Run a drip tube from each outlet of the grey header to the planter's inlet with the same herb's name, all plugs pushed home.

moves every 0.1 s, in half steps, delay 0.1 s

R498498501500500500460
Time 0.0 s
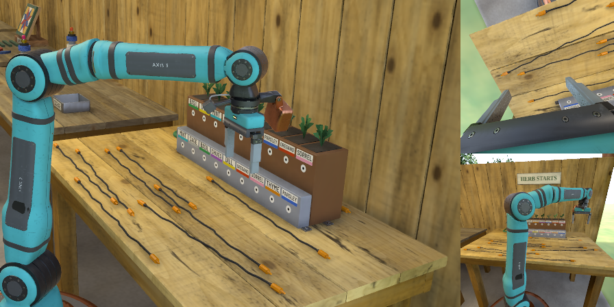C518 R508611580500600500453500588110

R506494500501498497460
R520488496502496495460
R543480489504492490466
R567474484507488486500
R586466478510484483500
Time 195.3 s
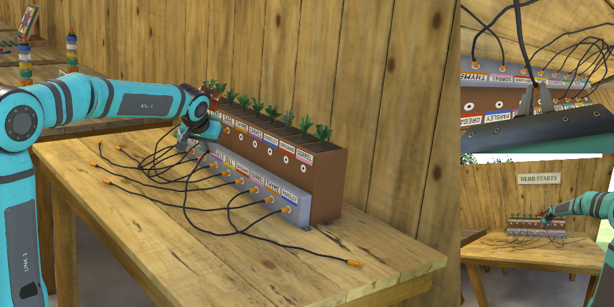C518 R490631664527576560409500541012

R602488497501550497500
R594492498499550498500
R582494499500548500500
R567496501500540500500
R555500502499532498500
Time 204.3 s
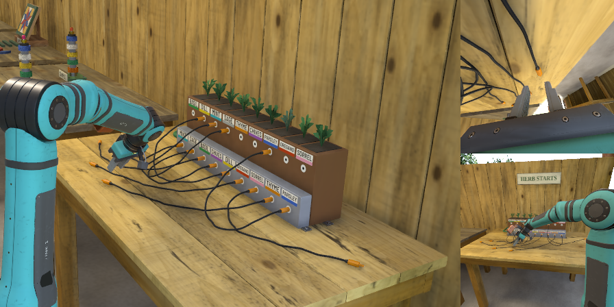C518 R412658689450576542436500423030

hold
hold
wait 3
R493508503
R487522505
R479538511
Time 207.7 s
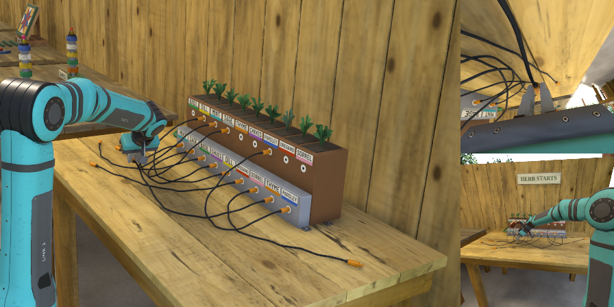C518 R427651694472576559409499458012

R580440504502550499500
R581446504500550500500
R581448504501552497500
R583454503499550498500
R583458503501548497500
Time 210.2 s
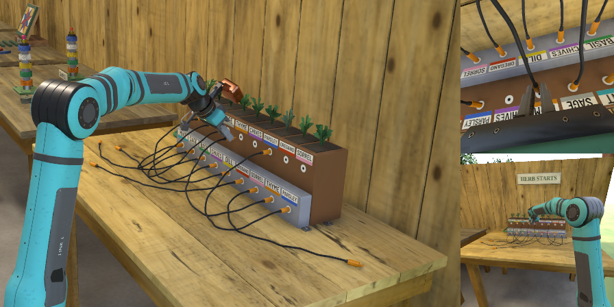C518 R503634703556575535446501584012

hold
hold
hold
R505498502
R511498506
R516498508
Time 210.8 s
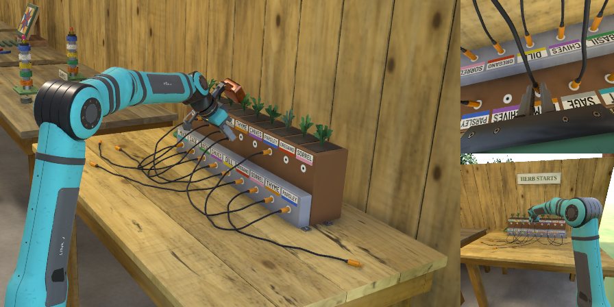C518 R505633704556575535446500584012

R518498508
R516496507
R516496507
R516496507502500499500
R519498510503500497500
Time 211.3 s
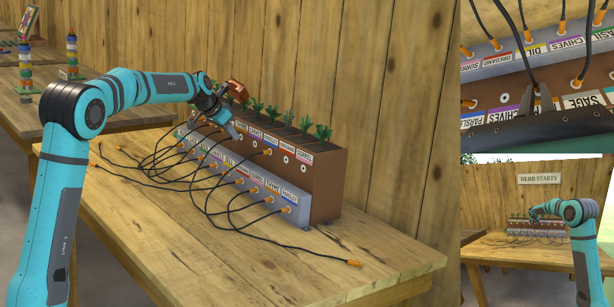C518 R508634705555576535446501584012

R519498510
R523500510504500494500
R527500513506500493500
R526500511
hold
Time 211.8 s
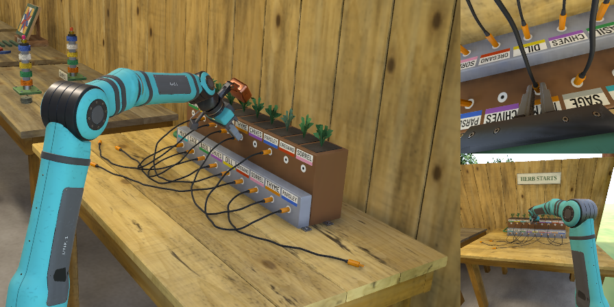C518 R510634706556575535446500584012

R522500511
R510498504502500495500
R497496499499500498500
R497496497500500500500
R497496497
hold
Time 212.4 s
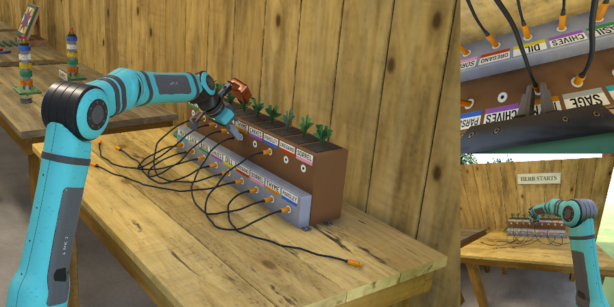C518 R510634706555576535446500584012

hold
R498494496
hold
hold
hold
R498496496
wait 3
R497496497500500500518
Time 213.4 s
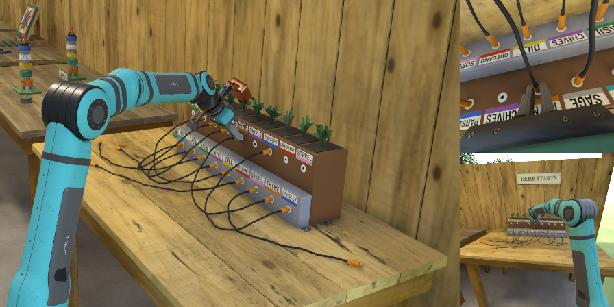C518 R510634706555576535446500584012

hold
hold
hold
hold
R494488496
R483472494
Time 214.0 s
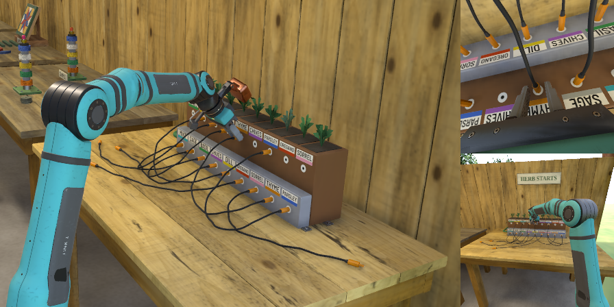C518 R509634706555576535446500584030

R458464504500494500500
R431464522500486500500
R406476545500478500500
R389486562500472500500
R379492575500470500500
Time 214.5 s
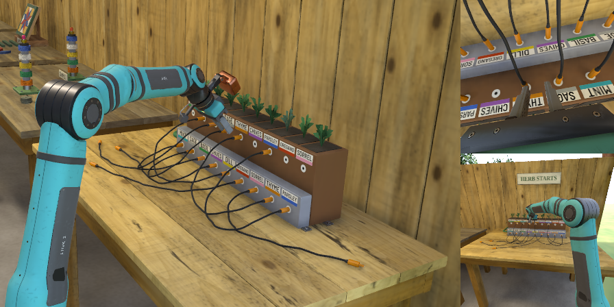C518 R498629710552576539440500580030

R375496579500468500500
R373496580502468499500
R373496580502466499500
R375498579503466501500
R375500581501466502500
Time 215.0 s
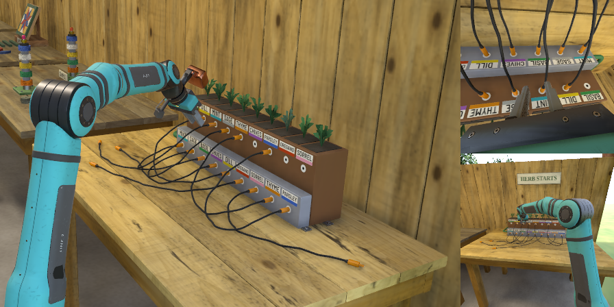C518 R473628726543575549424501565030

R375506581501466502500
R375510581500466500500
R375514579501466502500
R376520578501466502500
R376528578501466502500
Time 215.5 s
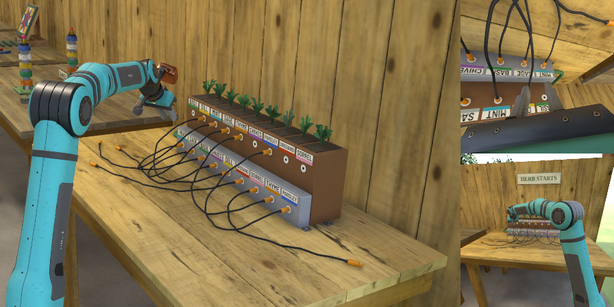C518 R451630741532576557412501548030

R378532578502466499500
R380538577502466499500
R379544575501466502500
R382550576501468502500
R384552575501468502500
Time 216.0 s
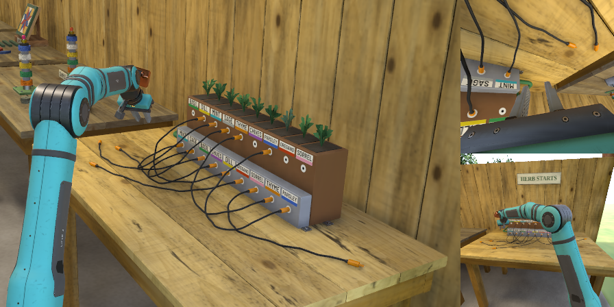C518 R424638758517576563403501524030

R386554575501468502500
R385554573501466502500
R385554573501466502500
R383556573500466500500
R387552572502468499500
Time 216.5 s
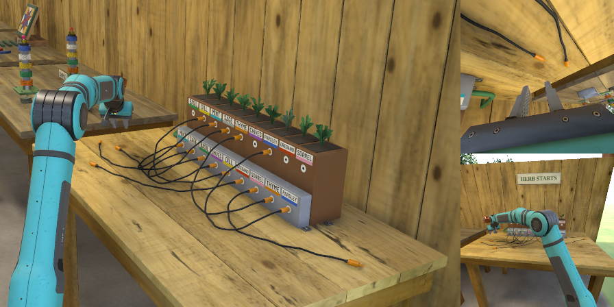C518 R401650773502576565400500502030

R390552569502470499500
R407542557503474501500
R427530545501480502500
R455518527501486502500
hold
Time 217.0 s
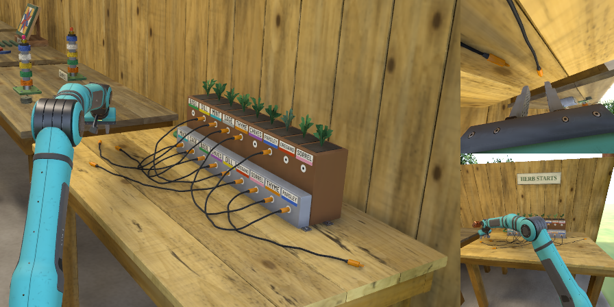C518 R382659785490576565401501484030

hold
R497496499
hold
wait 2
R499498498
R497506503
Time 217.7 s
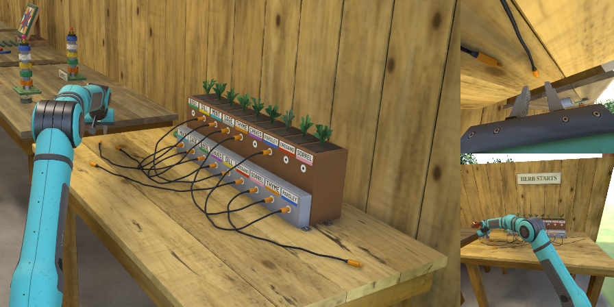C518 R380660787488575564402500482030

R496520510500502500500
R494534517500504500500
R493544520
R494542517
R496536512
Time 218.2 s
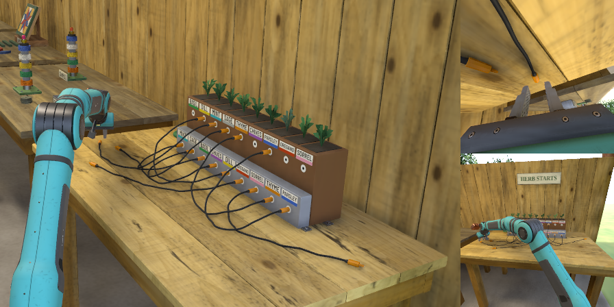C518 R379666790489576565401500483030

R499528507
R500524504
R498516501
R499506498500502500500
R499500498
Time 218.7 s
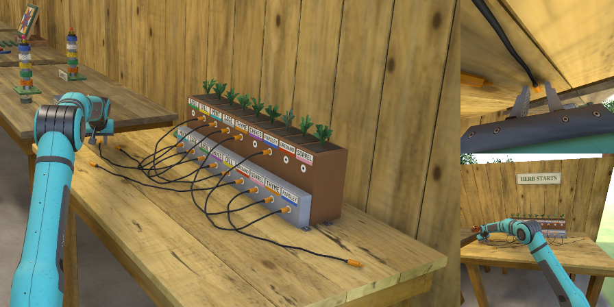C518 R379672791489576565401500483030

R499498498500502500470
R499498498500500500500
hold
hold
R499494498
R503482497
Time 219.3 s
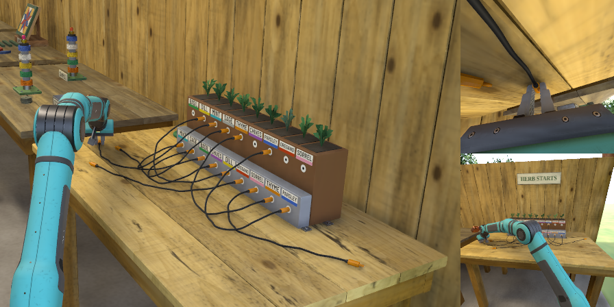C518 R379672791489576565401500484012

R509464496500504500500
R530442490502514499500
R552426483502526499500
R575414478502536499500
R591406474500542500500
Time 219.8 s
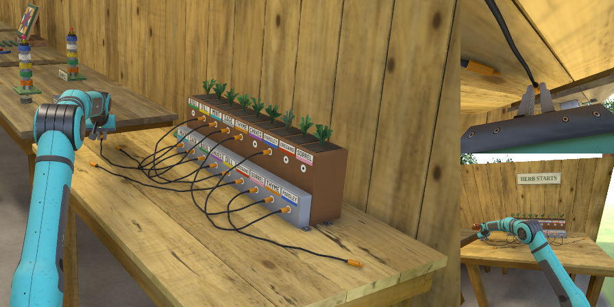C518 R383665791493575565401500490012

R601402472500546500500
R605402470499548498500
R604406469499550498500
R602410465499550498500
R598422465501546497500
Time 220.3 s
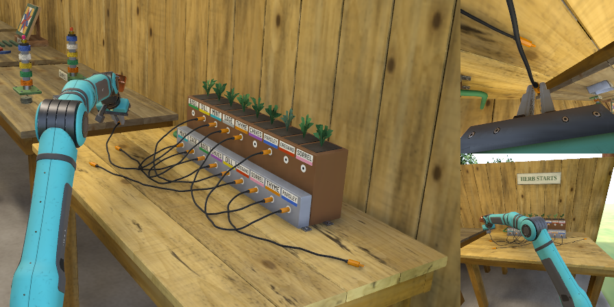C518 R402648786513576564402500520012

R593436464501542497500
R595446463501540497500
R601452457500540500500
R612458450500544500500
R619464443500546500500
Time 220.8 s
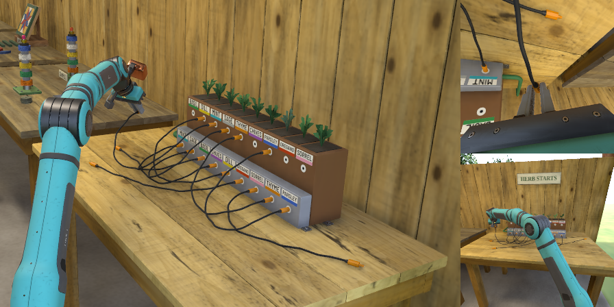C518 R422635779532575558412500548012

R620472440499548498500
R613480443499546498500
R596488455499540498500
R576494469499534498500
R567504484499528498500
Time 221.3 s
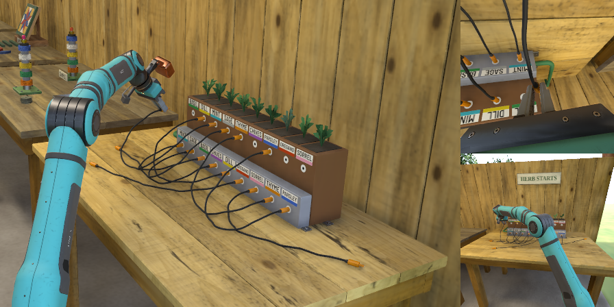C518 R445630769548576545431500573012

R565512495500524500500
R561514507500520500500
R552516516500516500500
R540512518
R530504516
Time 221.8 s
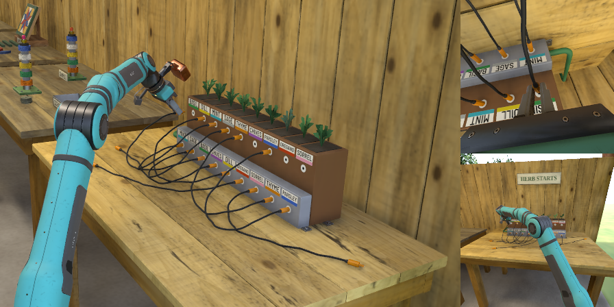C518 R458632769554576536445500583012

R519498510
hold
hold
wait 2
R504496500
R510498503
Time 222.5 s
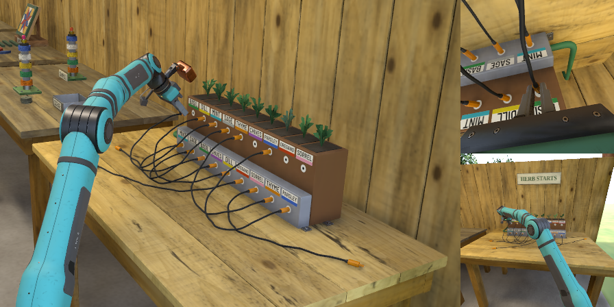C518 R462633771555575535446500584012

R515498505
R516498507
R516496507502502499500
R516496507
R517496506503500497500
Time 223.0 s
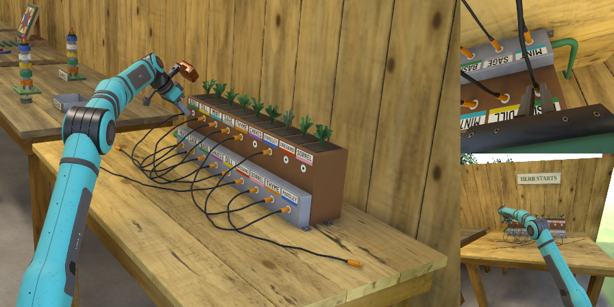C518 R464634773555576535446500584012

R520496507
R523498508504498494500
R523498510504500494500
R526498511
R531498511506500493500
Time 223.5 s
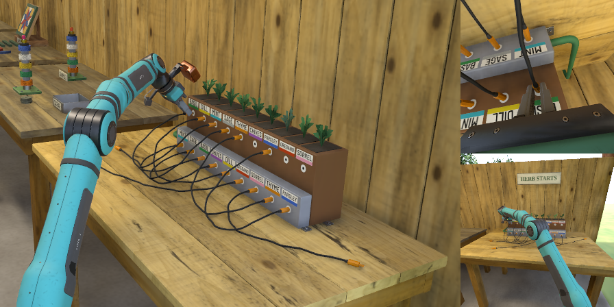C518 R465634773556575535447500585012

hold
R526498511506498493500
R510498504503498497500
R494496496500500500500
R493496494500500500500
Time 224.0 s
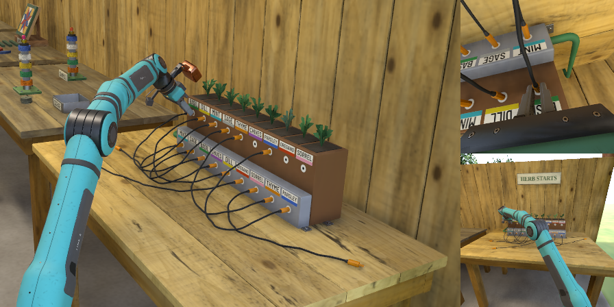C518 R467634774556575535446500584012

hold
R498496494
hold
hold
R500494496
R501494497
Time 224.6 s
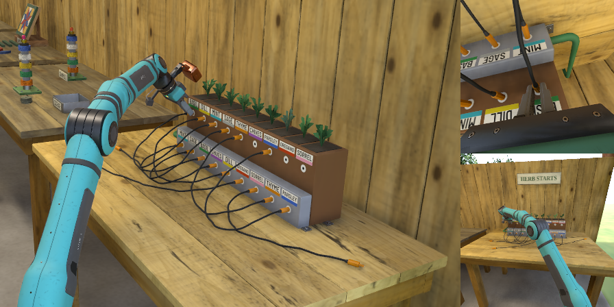C518 R467634774556575536446500584012

hold
R499494498500500500518
R498494496500500500500
hold
hold
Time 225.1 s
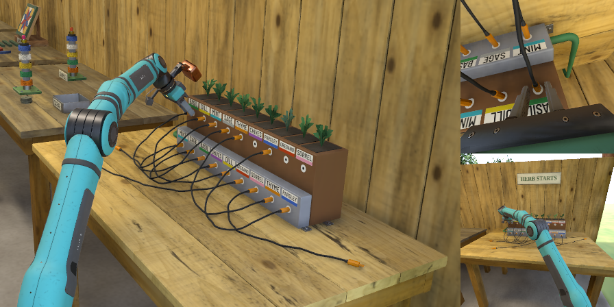C518 R466633774556575535446500584030

R498496496
R491484493
R480472489
R471466488500496500500
R466472490500490500500
R454484493500478500500
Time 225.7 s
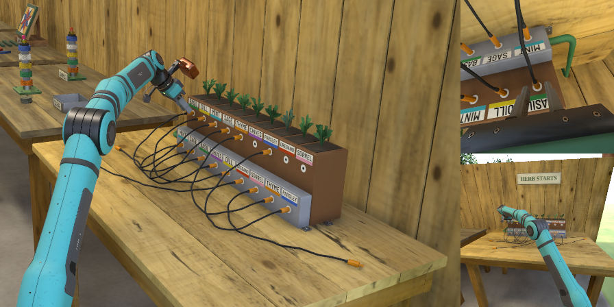C518 R464630773555575536446500584030

R440496496500466500500
R427506495500456500500
R417512497500452500500
R414514496501450502500
R412516497501448502500
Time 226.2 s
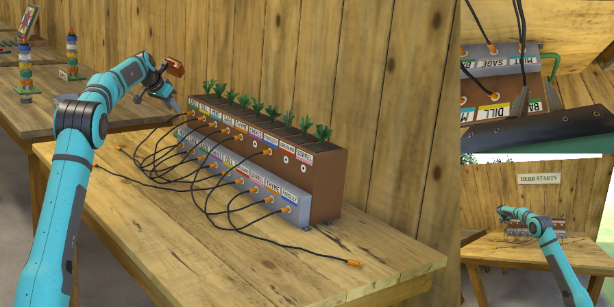C518 R451631772545575548427501568030

R414516496501448502500
R414516496500448500500
R415520498500448500500
R415524498501448502500
R419530498501450502500
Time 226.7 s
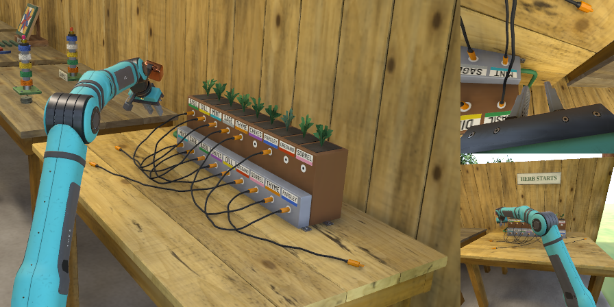C518 R434635772526575560407501538030

R423532497501450502500
R426534498501450502500
R428540499501448502500
R433544499500448500500
R435548499500448500500
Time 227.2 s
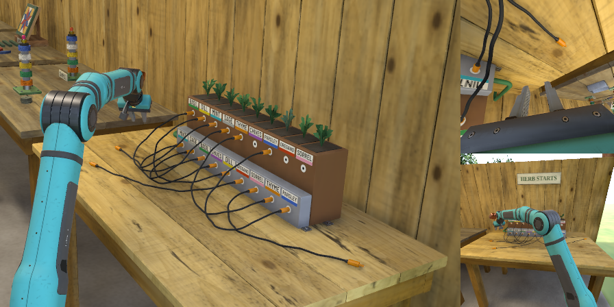C518 R419643772503575566400500504030

R438552497500448500500
R440556496499448503500
R445558498499450503500
R450556499501454502500
R461546499501464502500
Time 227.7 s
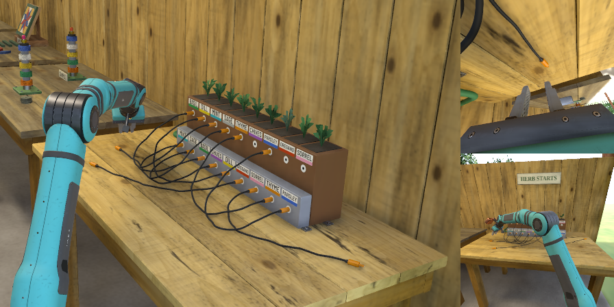C518 R407654772480576562405500469030

R471532497500474500500
R483516496500484500500
R490506497
hold
hold
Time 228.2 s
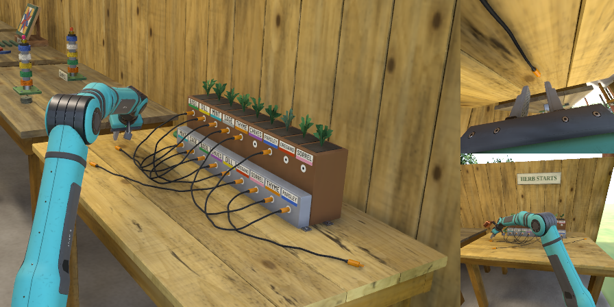C518 R402660772471575559411501455030

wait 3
R496508502
R492520507500498500500
R487536516500496500500
R486544519
R488544518500496500500
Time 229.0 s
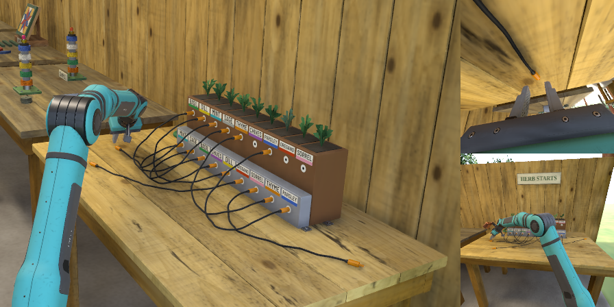C518 R401664774470576558411500454030

R492538512
R494530507
R497522503
R498514501
hold
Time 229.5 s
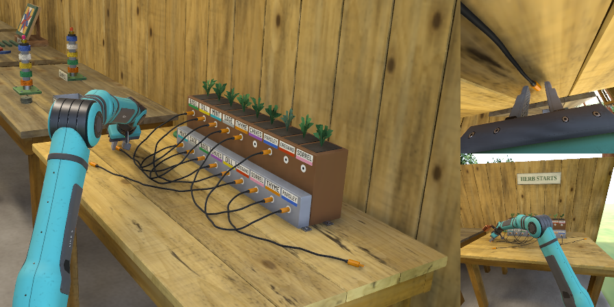C518 R399671776469576558412500452030

R499500498
hold
R498498496500500500470
hold
hold
hold
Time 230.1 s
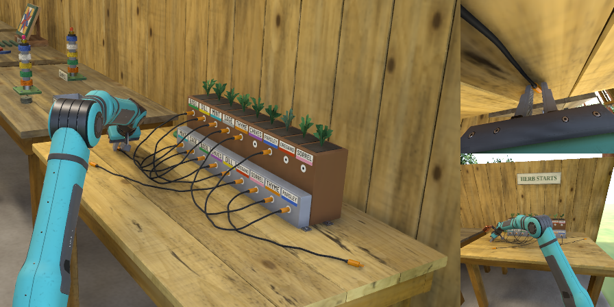C518 R399672776469576558412500452013

hold
hold
R498490496
R498476490500502500500
R490462470500508500500
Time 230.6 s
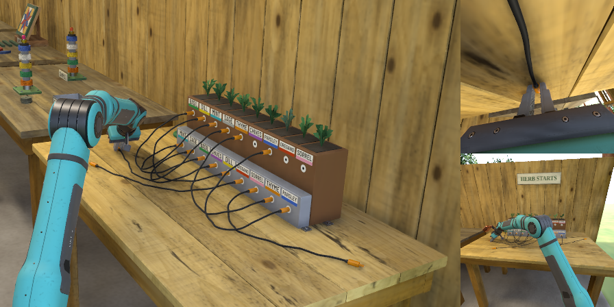C518 R399672776469576558412500452012

R481452438500514500500
R471452406502522499500
R464454385502528499500
R466454374500532500500
R473454369500532500500
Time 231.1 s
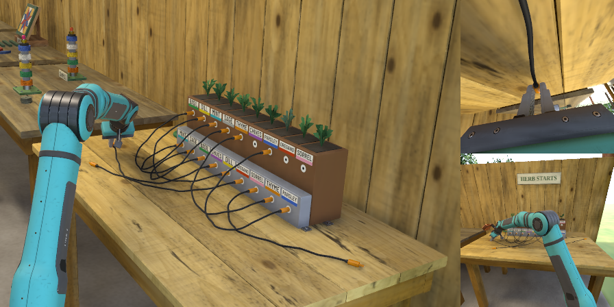C518 R396665764475575561408500462012

R491454366497534499500
R509452367499534498500
R533452370499536498500
R559452379500536500500
R577454387500536500500
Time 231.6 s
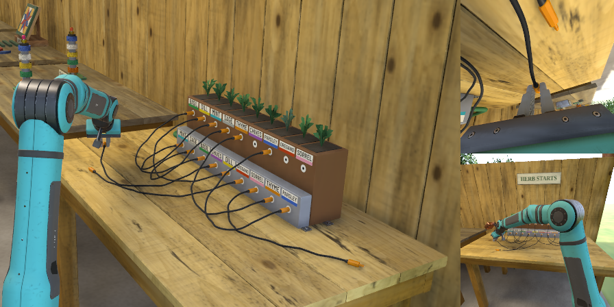C518 R395656738490575565401500484012

R590458397500534500500
R596458401499534498500
R599458404499532498500
R602458405497532499500
R603458404499532498500
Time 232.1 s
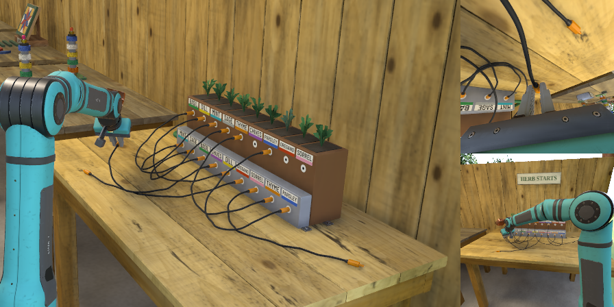C518 R412648718505575566400500508012

R604458406500534500500
R604458406499534498500
R608458409500534500500
R612460415499534498500
R617464422499534498500
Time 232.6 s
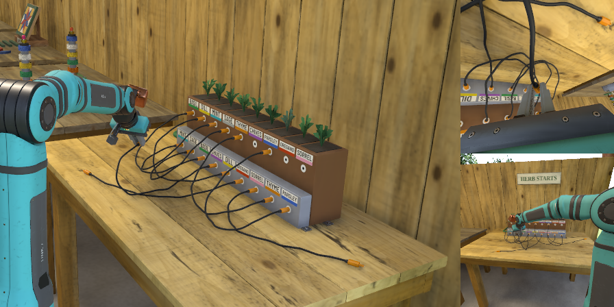C518 R433640699520575563405500530012

R623466431499536498500
R629468439499536498500
R632472448499534498500
R636474458499534498500
R640478467500534500500
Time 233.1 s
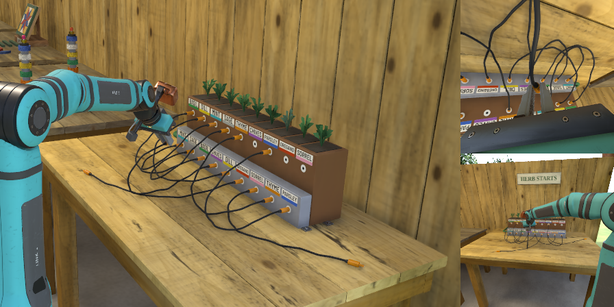C518 R458634686534575556415500552012

R641480475500534500500
R644482482500534500500
R644486487499534498500
R645488491499536498500
R639494497499534498500
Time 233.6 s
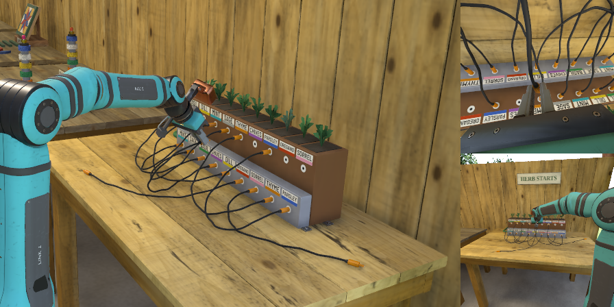C518 R486630682546576547429499570012

R630504506499530498500
R608514516499524498500
R583518523499518498500
R557514522499512498500
R538508519
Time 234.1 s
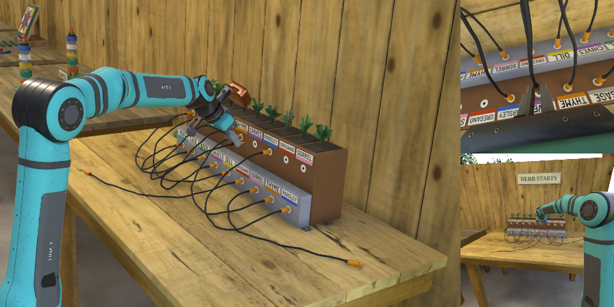C518 R510632683554576537444500583012

R525502514
hold
R507498501
R502496499
hold
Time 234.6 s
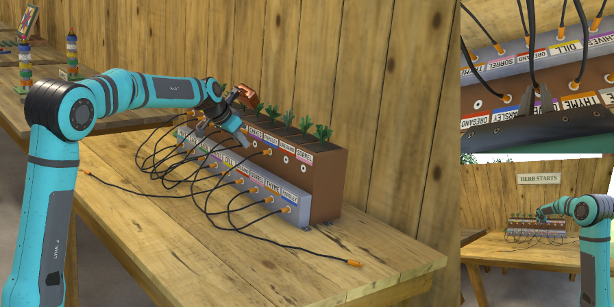C518 R515633686556575535446500584012

hold
hold
R504498498
R507498501
R512498504
R513498505
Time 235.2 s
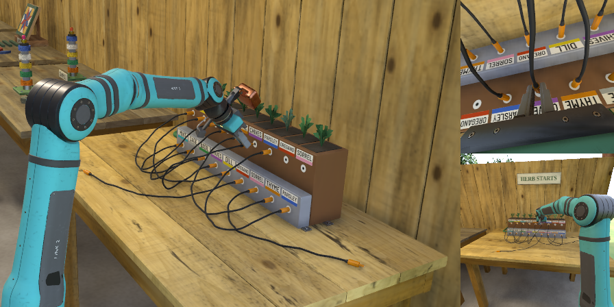C518 R516633687556575535446500584012

R513498505
R513498505502500499500
R516496507
R518498508503500497500
R521498509502500495500
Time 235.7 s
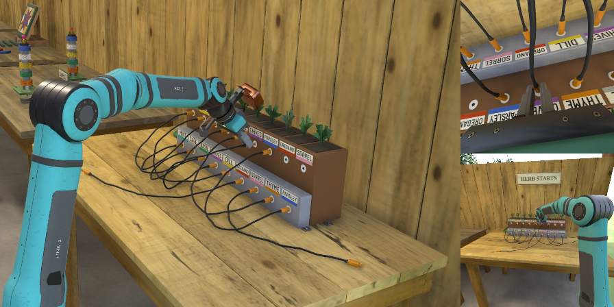C518 R518634688555576535446500584012

R521498509
R526498511503500492500
R529498512
hold
R521498509
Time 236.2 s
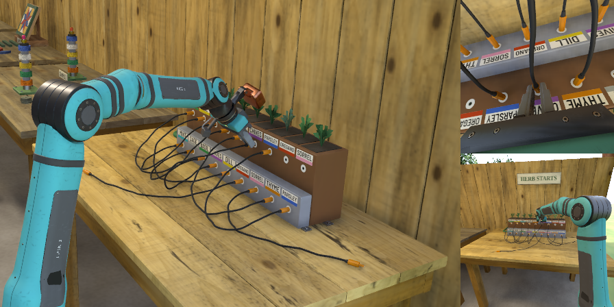C518 R520634689556575535446500584013

R507498501503502497500
R494496496502502499500
R493496494500502500500
R493496494
R495496493
